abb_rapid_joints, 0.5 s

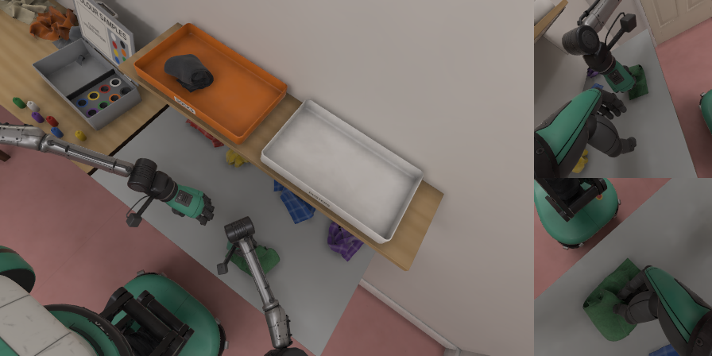R joints 68 34 -74 98 61 -96 -41, 463 -146 40, 13 -66 -74, -14 72 -68, 3, tips 17 34 125, 21 53 126, 1 52 125, -13 48 122, -28 48 110. L joints -54 133 52 119 107 -30 -12, 434 56 142, -1 0 -100, -34 94 0, 49, tips 15 -15 124, 21 -79 126, 4 -79 126, -13 -80 122, -27 -82 109. Torso joints 224. Base. Camera 322 -179 978, 38 15 -91, 58 -81 11
T_ROB_R: MoveAbsJ [68.0,34.0,-73.6,98.2,61.3,-95.7,-41.0], vmax, fine, tool0;
T_ROB_R: g_MoveTo 3.5;
T_ROB_R: Set_thumb [16.6,33.8,125.3];
T_ROB_R: Set_index [21.1,52.8,126.4];
T_ROB_R: Set_middle [1.2,51.7,125.3];
T_ROB_R: Set_ring [-13.0,48.4,122.4];
T_ROB_R: Set_little [-27.8,48.4,109.6];
T_ROB_L: MoveAbsJ [-54.3,133.1,52.1,118.6,107.0,-30.1,-11.9], vmax, fine, tool0;
T_ROB_L: g_MoveTo 49.4;
T_ROB_L: Set_thumb [14.7,-14.8,124.3];
T_ROB_L: Set_index [20.6,-79.1,125.7];
T_ROB_L: Set_middle [4.2,-79.2,125.7];
T_ROB_L: Set_ring [-12.7,-79.8,121.5];
T_ROB_L: Set_little [-27.4,-82.3,109.4];
Set_torso [223.8];
Set_base [0.0,0.0,0.0];

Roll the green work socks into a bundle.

T_ROB_R: MoveAbsJ [67.0,35.6,-71.6,98.9,63.4,-93.5,-42.3], vmax, fine, tool0;
T_ROB_R: g_MoveTo 0.0;
T_ROB_R: Set_thumb [19.6,68.8,109.3];
T_ROB_R: Set_index [19.2,33.8,118.4];
T_ROB_R: Set_middle [4.2,44.7,121.3];
T_ROB_R: Set_ring [-13.0,52.4,122.4];
T_ROB_R: Set_little [-28.8,53.4,109.6];
T_ROB_L: MoveAbsJ [-54.2,133.2,52.1,118.6,106.9,-30.1,-11.8], vmax, fine, tool0;
T_ROB_L: g_MoveTo 49.7;
T_ROB_L: Set_thumb [14.8,-14.5,124.3];
T_ROB_L: Set_index [20.6,-79.2,125.7];
T_ROB_L: Set_middle [4.2,-79.3,125.7];
T_ROB_L: Set_ring [-12.7,-79.6,121.5];
T_ROB_L: Set_little [-27.3,-82.4,109.4];
Set_base [0.0,-0.1,0.0];
